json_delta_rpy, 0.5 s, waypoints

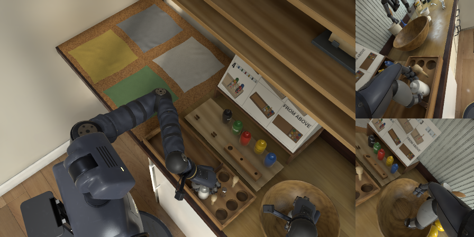R 574 -275 203, 0 0 -100, 87 50 0, 69, tips 15 5 124, 24 89 125, 6 89 126, -10 40 66, -21 39 59. L 386 -43 91, 0 0 -100, -86 51 0, 35, tips 16 -21 124, 24 -71 125, 7 -71 125, -10 -43 56, -22 -42 50. Base. Camera 113 -374 1332, 22 45 -87, 90 -44 0

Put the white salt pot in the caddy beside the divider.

{"right": {"position": {"x": -0.1, "y": 0.1, "z": 0.0}, "grip": 0.73, "thumb": {"thumb_x": 0.1, "thumb_y": -0.1, "thumb_z": 0.0}, "index": {"index_x": -0.1, "index_y": -0.7, "index_z": 0.0}, "middle": {"middle_x": -0.1, "middle_y": -0.5, "middle_z": 0.0}, "ring": {"ring_x": -0.1, "ring_y": 0.1, "ring_z": -0.7}, "little": {"little_x": 0.4, "little_y": 0.1, "little_z": 0.1}}, "left": {"position": {"x": -0.1, "y": 0.1, "z": -4.0}, "grip": 0.21, "thumb": {"thumb_x": 1.6, "thumb_y": -18.0, "thumb_z": -4.0}, "index": {"index_x": -1.1, "index_y": 8.1, "index_z": -1.8}, "middle": {"middle_x": -0.3, "middle_y": 8.0, "middle_z": -2.3}, "ring": {"ring_x": -0.1, "ring_y": -0.3, "ring_z": -0.1}, "little": {"little_x": 0.7, "little_y": 0.9, "little_z": 0.4}}}
